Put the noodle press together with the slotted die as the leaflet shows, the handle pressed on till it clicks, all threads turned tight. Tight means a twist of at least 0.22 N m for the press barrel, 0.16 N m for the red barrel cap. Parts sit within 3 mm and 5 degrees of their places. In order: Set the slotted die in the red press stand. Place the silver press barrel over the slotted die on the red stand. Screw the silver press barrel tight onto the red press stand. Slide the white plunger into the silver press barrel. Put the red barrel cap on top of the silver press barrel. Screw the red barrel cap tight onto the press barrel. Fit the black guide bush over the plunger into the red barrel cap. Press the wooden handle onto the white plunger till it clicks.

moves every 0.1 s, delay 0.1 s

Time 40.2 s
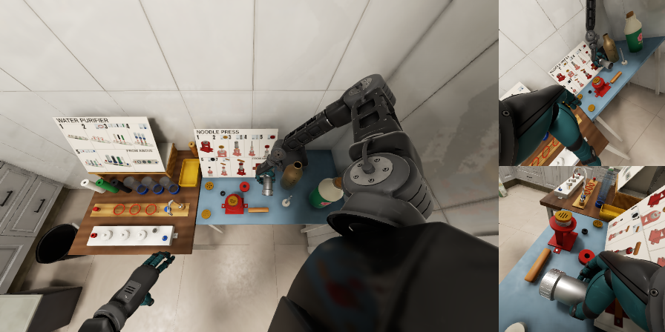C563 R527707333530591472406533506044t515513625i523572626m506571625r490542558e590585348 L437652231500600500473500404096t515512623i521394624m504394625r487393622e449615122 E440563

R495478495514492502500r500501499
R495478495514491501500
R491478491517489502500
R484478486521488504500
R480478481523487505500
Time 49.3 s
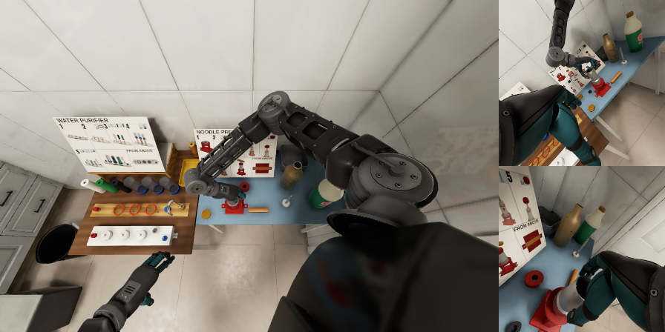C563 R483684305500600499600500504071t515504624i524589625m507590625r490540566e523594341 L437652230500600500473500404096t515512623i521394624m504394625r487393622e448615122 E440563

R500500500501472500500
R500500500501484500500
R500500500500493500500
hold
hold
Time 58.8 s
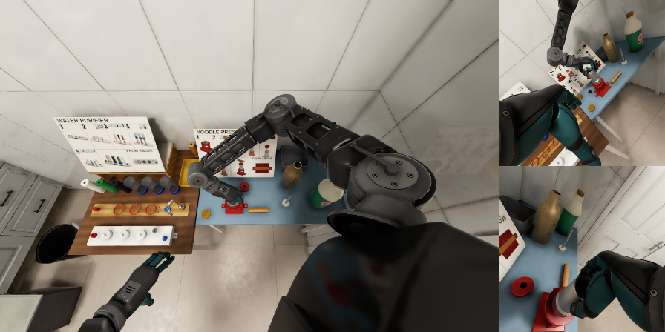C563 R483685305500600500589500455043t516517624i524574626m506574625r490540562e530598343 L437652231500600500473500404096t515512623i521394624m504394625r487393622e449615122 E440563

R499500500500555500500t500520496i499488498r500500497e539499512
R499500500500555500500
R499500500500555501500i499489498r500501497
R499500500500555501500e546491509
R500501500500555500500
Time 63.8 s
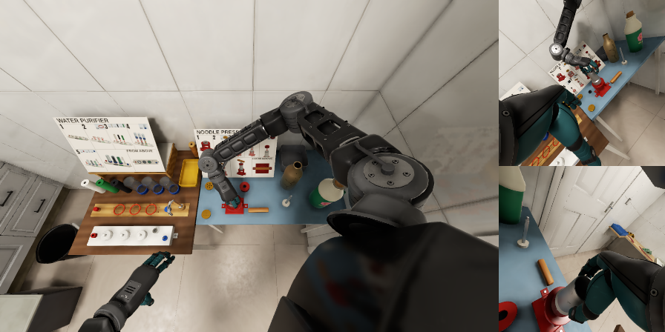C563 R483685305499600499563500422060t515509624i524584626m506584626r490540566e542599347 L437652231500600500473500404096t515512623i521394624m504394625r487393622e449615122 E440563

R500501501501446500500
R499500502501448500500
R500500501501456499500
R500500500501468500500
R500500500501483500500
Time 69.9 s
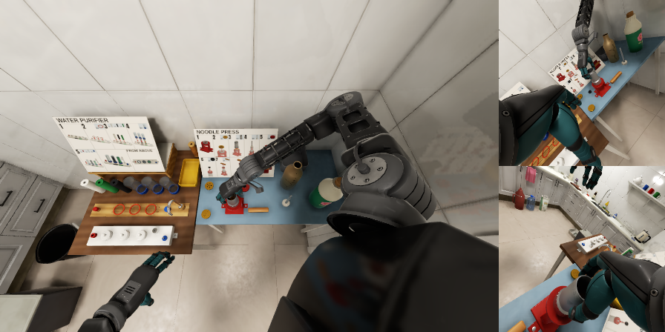C563 R483686304500600501411501455060t515509625i524584626m507584626r490540566e578597348 L437652231500600500473500404096t515512623i521394624m504394625r487393622e448615122 E440563

R500499501499466500500
R500500499499465500500
R499499499499464500500e477505501
R499499499500457500500
R500499500500448500500
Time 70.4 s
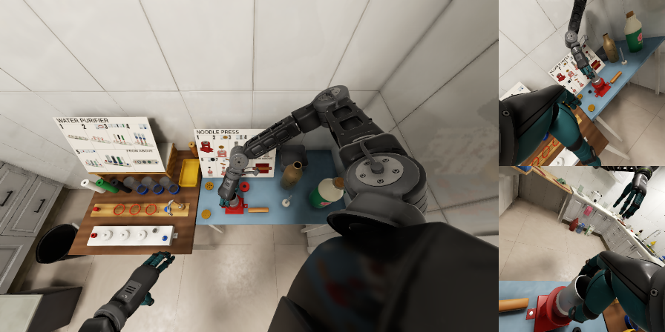C563 R483686305500600500453500412060t515509625i524584626m507584626r490540566e567596350 L437652230500600500473500404096t515512623i521394624m504394625r487393622e449615122 E440563

R500500499500443500500
R500500500500441500500e451509492
R500500500500441500500
R499500501500441500500
R500500501501441499500e456500487
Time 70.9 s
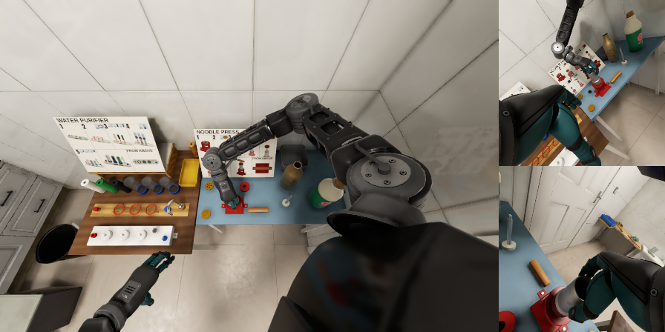C563 R483686305499600499549500413060t515509625i524584626m507584626r490540566e545601347 L437652231500600500473500404096t515512623i521394624m504394625r487393622e448615122 E440563

R500500501502442500500
R500500501501449500500
R500501500501459499500
R500501500501475500500
R499500500501490500500
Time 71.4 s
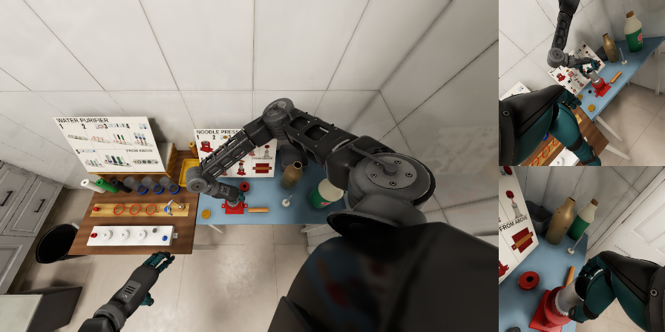C563 R483686305500600499599499490060t515509625i524584626m507584626r490540566e528600341 L437652231500600500473500404096t515512623i521394624m504394625r487393622e448615122 E440563

R501500501501498500500
hold
Rt500502500i500498500m500497500
R500500500500499500500t500504500i500496500m500495500
R500500500500496500500i500496500m500495500
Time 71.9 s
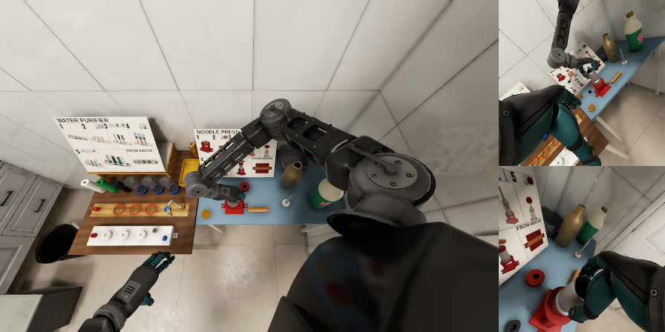C563 R483686305500600500600500499059t515510625i524584626m506584626r490540566e527600340 L437652231500600500473500404096t515512623i521394624m504394625r487393622e449615122 E440563

Rt500504500i500495500m500494500
Rt500504500i500495500m500494500
Rt500504500i500495500m500494500
Rt500504500i500494500m500499500
Rt500499500i500494500
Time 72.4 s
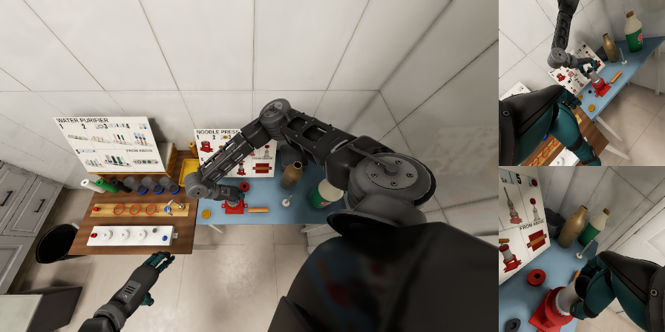C563 R483686305500600500600500503046t515515625i524577626m506576626r490540566e526600340 L437652231500600500473500404096t515512623i521394624m504394625r487393622e449615122 E440563

Rt500503500i500498500m500497499
R499500500500509500500t501515497i499493498m500490497r500500499e501498501
R499500500500522500500t502528494i499488497m499485496r500500497
R499500500500537500500t503532491i498485496m499484494
R500500500500549500500m499484495r500500497
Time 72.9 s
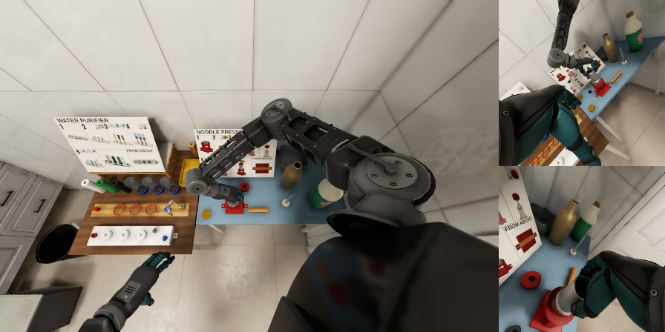C563 R483686305500600500598500481042t515517624i524574625m506574625r490540564e527600341 L437652231500600500473500404096t515512623i521394624m504394625r487393622e449615122 E440563

R500500500500556500500t503532491i498483496m500482494r500500497e534502512
R500500500500557500500
R500500499500557501500r500500497
R500500499500558501500e547494512
R500501500500558500500r500501497
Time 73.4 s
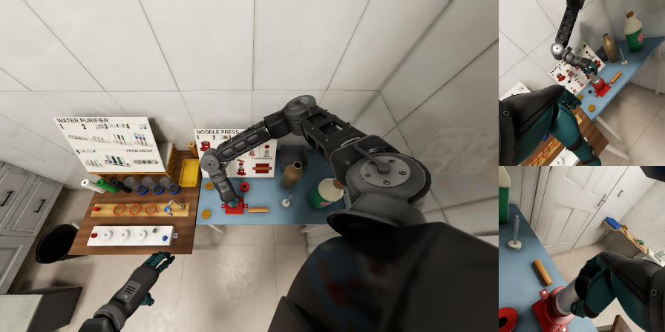C563 R483686305500600501536501407042t515517624i525574625m506574625r490540559e545601346 L437652231500600500473500404096t515512623i521394624m504394625r487393622e449615122 E440563

R500501500500557500500
R500501500500551501500
R501501500500544501500m499483495r500501499e531487503
R500501500500539501500
R500501500500536500500
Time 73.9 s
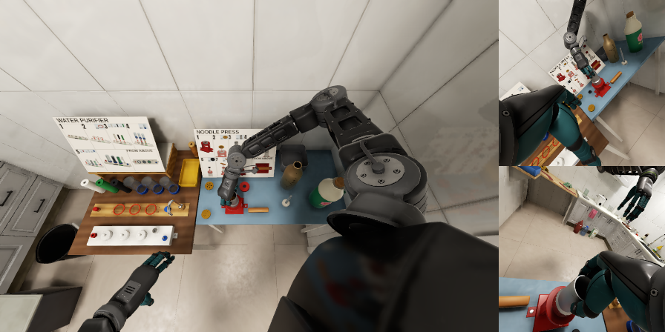C563 R483686305501600500446501416042t515517624i525574625m506574625r490542557e567596350 L437652231500600500473500404096t515512623i521394624m504394625r487393622e448615122 E440563

R501501499500533500500r500501499e520500497
R501501499500531500500e522509493
R500501499500531500500e523517489
R500501499500532500500e523521486
R500501500500533500500
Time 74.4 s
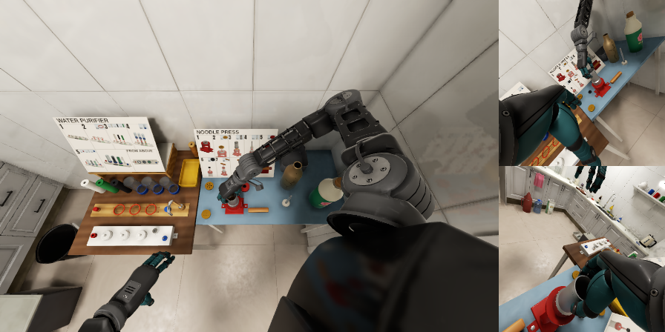C563 R483686305500600500408500460041t515517624i525573625m506573625r490543556e578597348 L437652231500600500473500404096t515512623i521394624m504394625r487393622e449615122 E440563

R500501500501534500500
R500501500501537500500
R500501500501545500500
R500501500500549500500
R500501501500544500500t508532491i497484496
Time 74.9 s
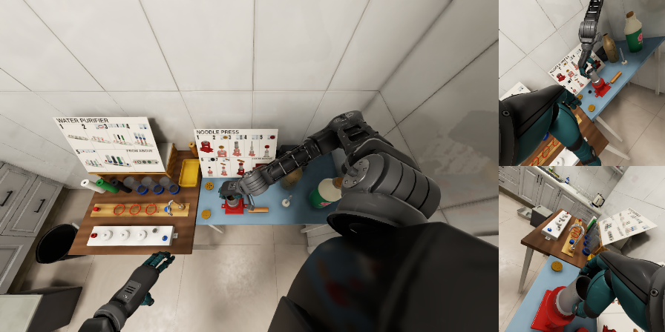C563 R483686305500600500404500528041t510518624i525573625m506574626r490543556e585610339 L437652230500600500473500404096t515512623i521394624m504394625r487393622e449615122 E440563

R501501502501533499500t513532491
R502501503501518499500t518532492m499481494
Rt519532491
R500500499500502499500t520532491i496484496m500484494
Rt521532491
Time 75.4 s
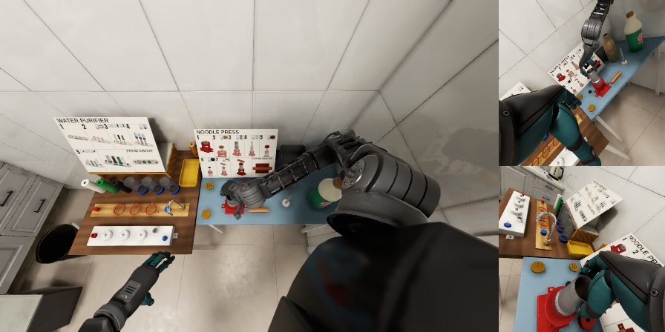C563 R483686305499600500421500561039t505519623i526572625m506573626r490543556e584622331 L437652231500600500473500404096t515512623i521394624m504394625r487393622e449615122 E440563

hold
Rt522533490
Rt515522496i497489498m499489497
R500499498t503505500i499497500m500497500
Rt499498500i500501500m500501500
Rt500496500i500503500m500503500
R500496498500500500500t502494499i500506499m500506499r500500501
R500486499500495500500t506486500i499515500m499515499r500499505
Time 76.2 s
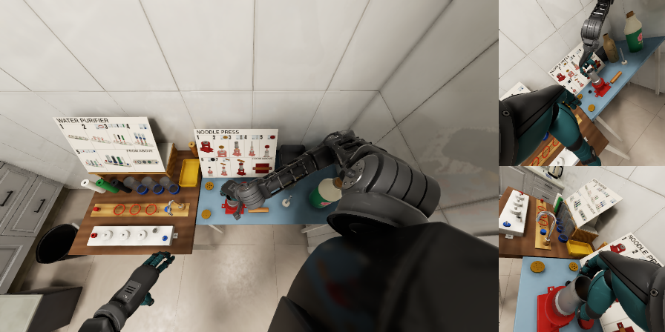C563 R483686305500600500422500562046t505515624i526576625m507576626r490543556e583622331 L437652231500600500473500404096t515512623i521394624m504394625r487393622e449615122 E440563

R503475502500491500500t507491501i498512500m499515499r500497506
R512465508500490500500t506495501i498506500m499507500r500497507
R525467515500491500500t504501501r500499505
R541483524500493500500m500497500r500500504
R553501529500495500500t502501500
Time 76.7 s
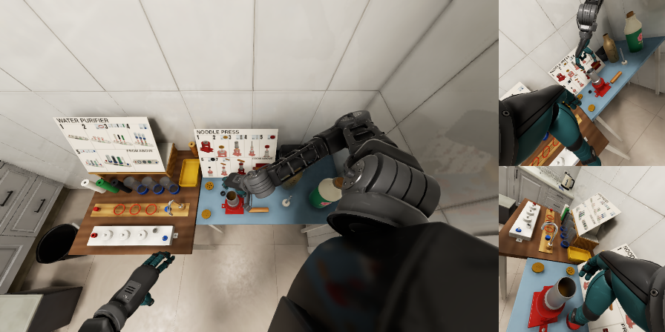C563 R490672309500600500413499550067t514506624i524587625m506589625r490540564e589608339 L437652231500600500473500404096t515512623i521394624m504394625r487393622e449615122 E440563

R559510527500496500500
R561513521499496500500
R563515511500496500500
R564515500500496500500
R563515488500496500500
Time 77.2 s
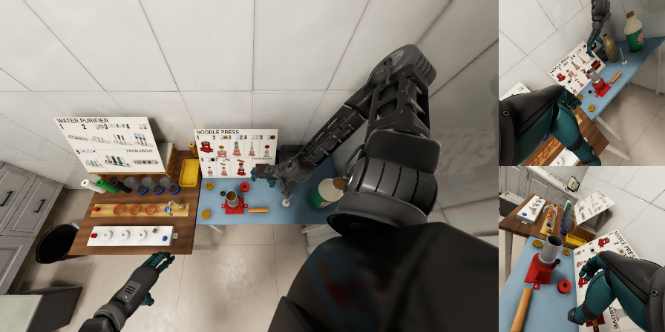C563 R522678319500600501410499543066t515507624i524587625m506587625r490540566e596567347 L437652231500600500473500404096t515512623i521394624m504394625r487393622e449615122 E440563

R561514481500496499500
R556514478500496500500
R548514480500496500500
R531515486
R515515493
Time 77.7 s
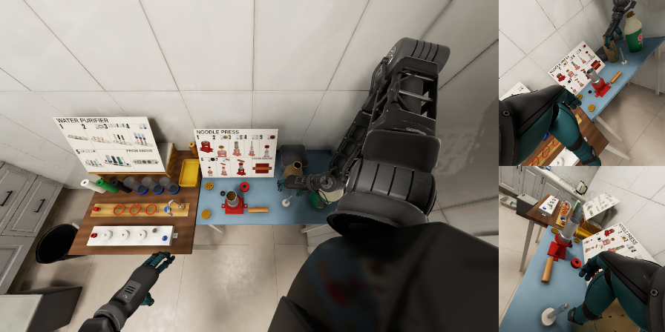C563 R551685310500600501407500536066t515507624i524587625m506587625r490540566e596561347 L437652231500600500473500404096t515512623i521394624m504394625r487393622e449615122 E440563

R504509497
hold
hold
R500508500t500508500i500491500m500492500
R499517500t500512500i500487500m500488500
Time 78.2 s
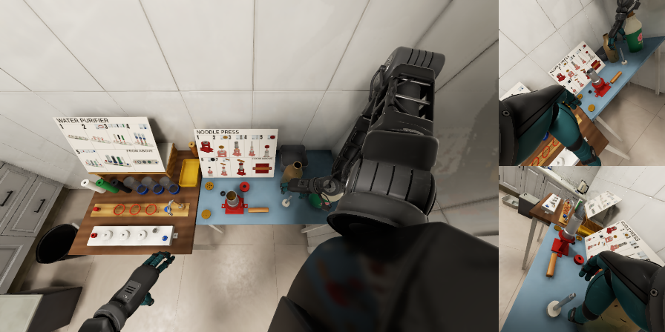C563 R553689309500600501407500536066t515507624i524587625m506587625r490540566e597565346 L437652231500600500473500404096t515512623i521394624m504394625r487393622e449615122 E440563

R499525499t500512500i500488500m500488500
R499526499t500510500i500488500m500488500
R500522499t500509500i500495500m500495500
R500515500t500504500i500495500m500495500
R500508501t500503500m500497500
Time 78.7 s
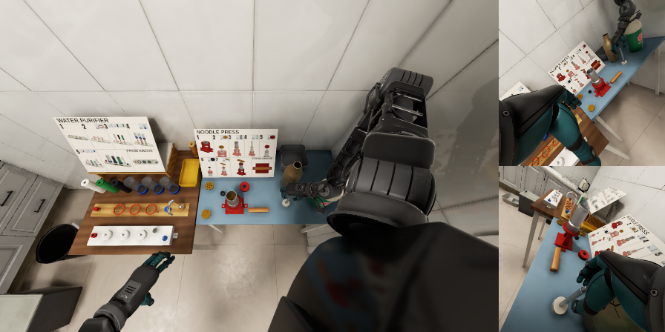C563 R553700309500600500407500536032t515523624i524570625m506571625r490540566e601576344 L437652231500600500473500404096t515512623i521394624m504394625r487393622e449615122 E440563

Ri500499500m500499500
R500500500t500505499i499497499m500497499r500500498
Rt500502500i500499500m500499500r500500501
Rt500505499i500497500m500497499r500500498
Rt500501500i500501500m500499500r500500501
Rt500503500i500496500m500496500
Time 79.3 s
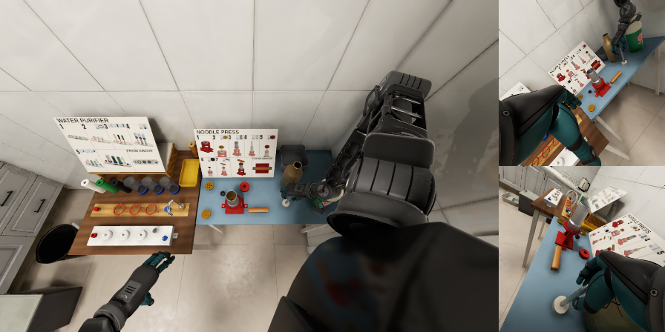C563 R553702309500600501407500536023t515528624i524566625m506566625r490540565e601578343 L437652231500600500473500404096t515512623i521394624m504394625r487393622e449615122 E440563

Rt500502501
Rt500503500m500496500
Rt500504500i500496500m500496500
Rt500505500i500496500m500496500
Ri500496500m500496500
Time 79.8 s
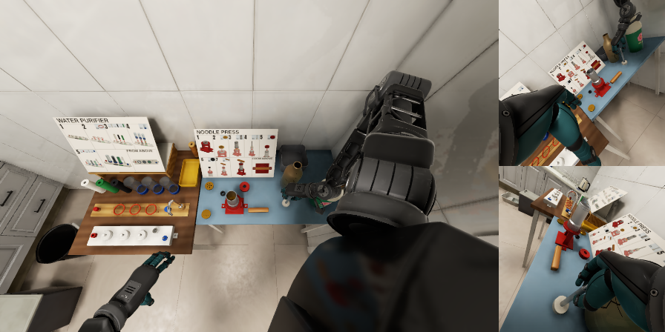C563 R553702309500600500407500536015t515532624i524561625m506561625r490540566e601578343 L437652231500600500473500404096t515512623i521394624m504394625r487393622e449615122 E440563

Rt500504500i500495500m500496500
Rt500505500i500495500m500496500
Ri500495500m500496500
Rt500499500i500499500m500498500
Rt500505498i499498499m500499499
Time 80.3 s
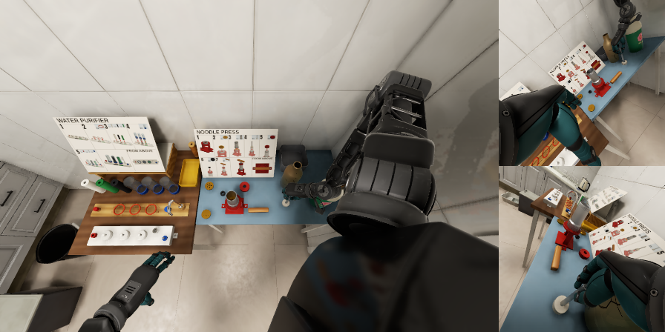C563 R553702309500600500407500536006t515536625i524556626m506556626r490540566e601578343 L437652231500600500473500404096t515512623i521394624m504394625r487393622e449615122 E440563

Rt500507498m500499499r500500497
R499494500t500509498i499497499m500498499
R498483501500499500500t501507498m500497499r500500497
R488473506499495499500r500500497
R471467512499488499500
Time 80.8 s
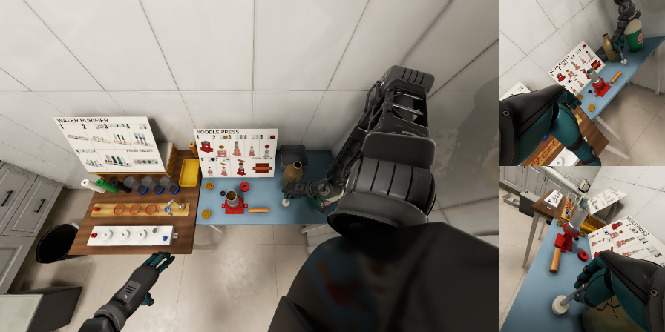C563 R553697309500600500406500535005t515537625i524556626m506557625r490540563e601575344 L437652230500600500473500404096t515512623i521394624m504394625r487393622e449615122 E440563

R457463517499483499500
R451462519499481498500r500501498
R449462518500480497500
R449462514500480498500
R450462508500480498500
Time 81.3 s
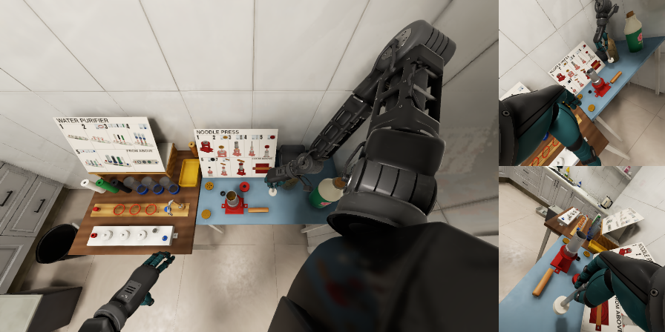C563 R529678318504600500400504503005t516537624i524556626m506556625r490541559e593555347 L437652231500600500473500404096t515512623i521394624m504394625r487393622e449615122 E440563

R453464502500481498500
R453465497500482498500
R452463490500481498500
R449461483500479499500
R449461477500479499500
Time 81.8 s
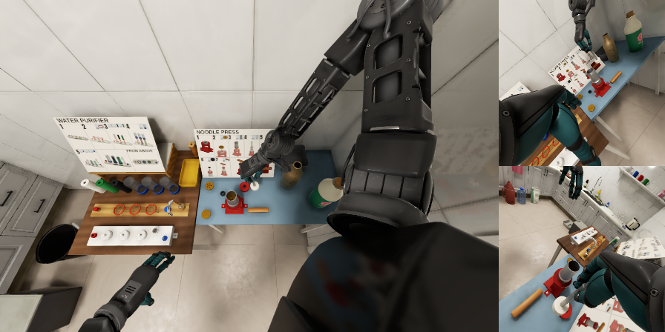C563 R504658316508600503406509468005t516537624i524556626m506556625r490541559e570536347 L437652231500600500473500404096t515512623i521394624m504394625r487393622e449615122 E440563

R452465475500480498500
R464477479500485499500
R477489486500491500500
R485496491500494500500
R485496492500494500500t500505499r500501500
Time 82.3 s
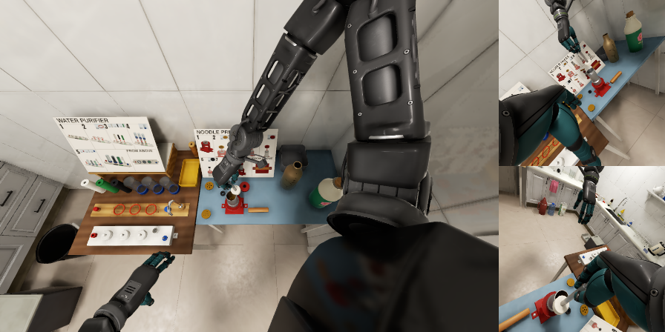C563 R486646305510599506418511443005t516537624i524556626m506556625r490541559e545520337 L437652231500600500473500404096t515512623i521394624m504394625r487393622e449615122 E440563

R484496491500493500500e490502498
R489504494500495500500e492509504
R495515498e490515508
R499516500e492513507
Re496507503
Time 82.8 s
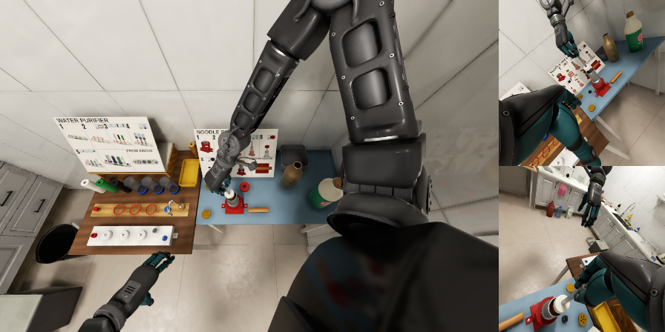C563 R480649302510599507423512437005t515536625i524556626m506556625r490542559e538523337 L437652231500600500473500404096t515512623i521394624m504394625r487393622e448615122 E440563

hold
hold
hold
R501502500
R502504501
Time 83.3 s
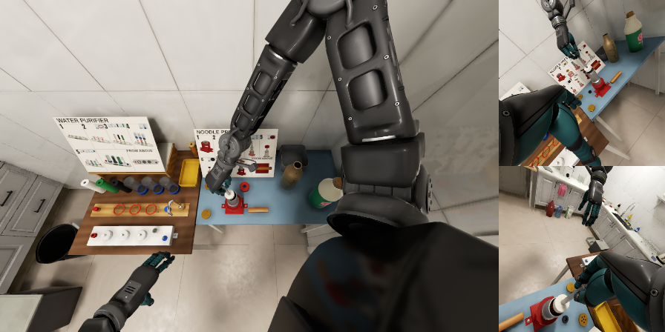C563 R480650302509599507423512437005t515536625i524556626m506556625r490542559e537524338 L437652231500600500473500404096t515512623i521394624m504394625r487393622e449615122 E440563

R503505501
R502505501
R501505500
R500505500
R500505500
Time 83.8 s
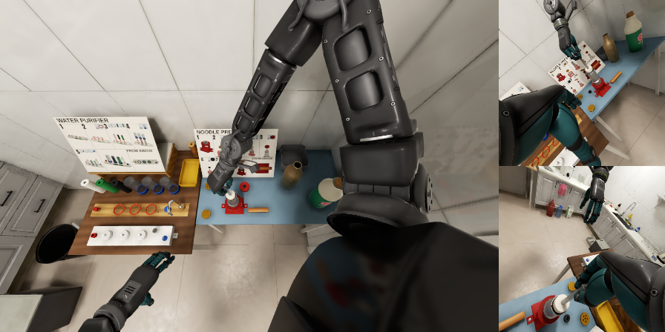C563 R481653303510599507423512437005t515536625i524556626m506556625r490542559e537526339 L437652231500600500473500404096t515512623i521394624m504394625r487393622e449615122 E440563

R500505500
R500505500
R500505500
hold
hold
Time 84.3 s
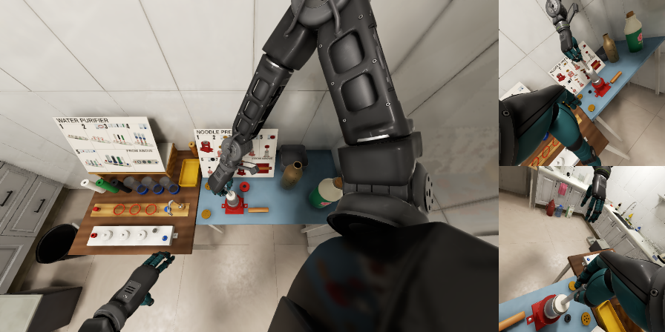C563 R481655303509599507423512437005t515536625i524556626m506556625r490542559e535529340 L437652231500600500473500404096t515512623i521394624m504394625r487393622e449615122 E440563

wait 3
R501505501
R503511502499500502500t499506498
R504516503498500503500
R505520504497500504500
R505523504496500505500
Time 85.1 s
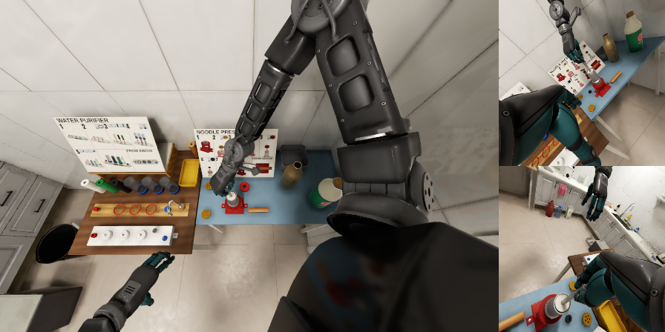C563 R482659303507600505423509437005t515537625i524556626m506556625r490542559e537534343 L437652231500600500473500404096t515512623i521394624m504394625r487393622e449615122 E440563

R505524504497500505500
R504522503498500503500
R502518502499500502500
R501514501
R500511500
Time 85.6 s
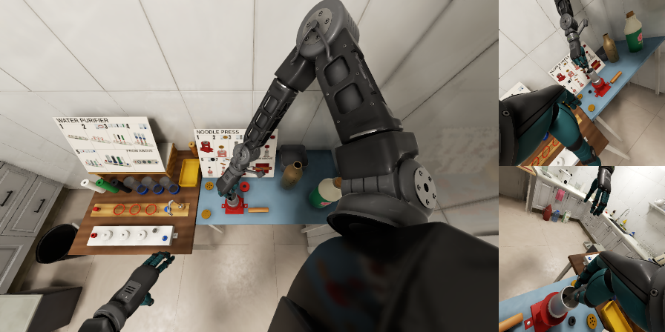C563 R484671305501600500423501437005t515537625i524556626m506556625r490542559e545550351 L437652230500600500473500404096t515512623i521394624m504394625r487393622e449615122 E440563

R499507500
R500504500e498503500
Re497500499
hold
R500501500
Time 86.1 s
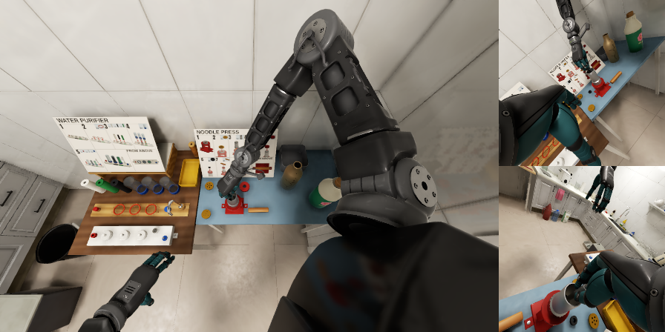C563 R484674305500600501423501437005t515537625i524556626m506556625r490542559e544553352 L437652231500600500473500404096t515512623i521394624m504394625r487393622e449615122 E440563

hold
Rt500505499i500498499
R500500500t500502500i500499500m500499500
Rt500499500i500501500m500501500
Rt500497500i500503500m500504500
R500499500t500495500i500505500m500505500
R500492500t500484499i500517499m500518499r500499503
R500484500t500474500i500527500m500525500r500499505
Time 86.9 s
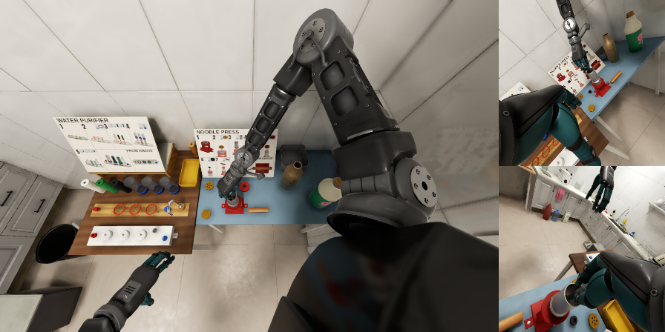C563 R484674305501600501423501437011t515534625i524559626m506559625r490542559e544553352 L437652231500600500473500404096t515512623i521394624m504394625r487393622e449615122 E440563

R500475500t500474500i500527500m500526500r500499505
R500470500499500500500r500499504
R499473500
R500481500t500498499
R500491499
